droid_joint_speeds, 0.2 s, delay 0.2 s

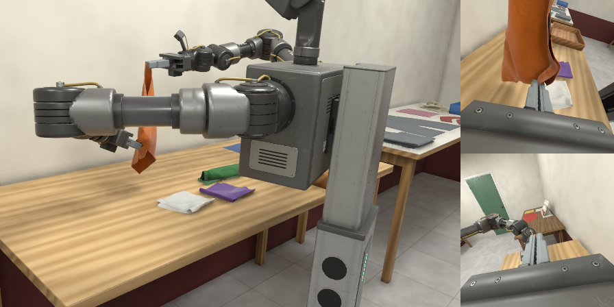R joints 114 41 -114 116 10 0 -77, 551 -17 1223, 31 95 -9, 95 -32 0, 2. L joints 87 41 -98 97 -29 37 62, 526 78 988, -17 -87 -46, -98 19 0, 2. Torso joints 702. Base. Camera -280 1061 1346, 42 -86 -28, -89 -46 7

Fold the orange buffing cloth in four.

[0.04, 0.02, -0.05, -0.12, -0.10, 0.39, -0.03, 0.96, 0.27, 0.13, -0.04, 0.13, -0.28, -0.01, 0.05, 1.00, -0.002, 0.000, 0.000, 0.00]
